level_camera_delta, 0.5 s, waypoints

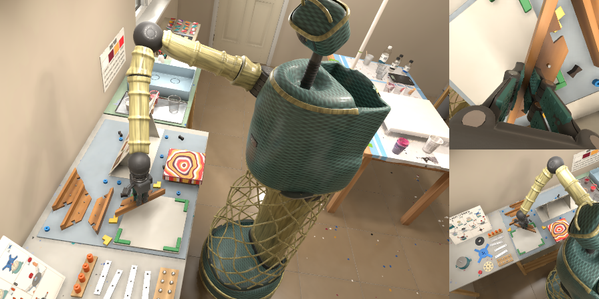R -182 1133 829, 0 100 1, -62 -1 78, 11. Base. Camera 2067, 11 68 72, 99 -16 0

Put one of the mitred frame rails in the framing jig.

R644504473501425499489 B500500500
